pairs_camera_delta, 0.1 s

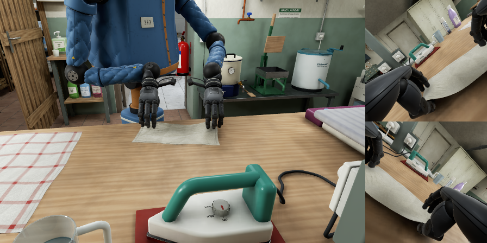R -110 5 861, -1 99 13, -1 13 -99, 37, tips 17 20 123, 26 73 125, 6 73 124, -15 70 121. L 99 7 858, 0 99 13, 1 -13 99, 37, tips 17 -20 123, 26 -74 125, 6 -74 125, -15 -72 121. Camera 399, 0 -91 -42

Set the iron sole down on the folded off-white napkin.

R: position x=+0 y=+0 z=+0 grip=+2 thumb thumb_x=+0 thumb_y=-1 thumb_z=+0 index index_x=+0 index_y=+2 index_z=+0 middle middle_x=+0 middle_y=+1 middle_z=+0 ring ring_x=-1 ring_y=+4 ring_z=+0 | L: position x=+0 y=+0 z=+0 grip=+1 thumb thumb_x=+0 thumb_y=+1 thumb_z=+0 index index_x=+0 index_y=-1 index_z=+0 middle middle_x=+0 middle_y=-1 middle_z=+0 ring ring_x=+0 ring_y=-3 ring_z=+0
